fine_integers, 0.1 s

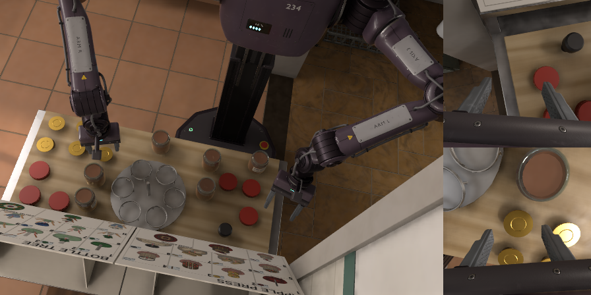R 413 -407 956, 0 0 -100, 34 -94 0, 68. L 512 146 1009, 42 -12 -90, -28 -96 0, 72. Base. Camera 953 -112 2227, -44 4 -90, -17 98 13
41329,-40747,95641,-30915,-5389,58,6808,51188,14637,100932,29757,-4191,6770,7200,0,0,0

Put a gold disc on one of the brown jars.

41182,-40799,95649,-30916,-5387,55,6808,46710,12337,100568,28642,-4526,9044,7200,10,-4,1
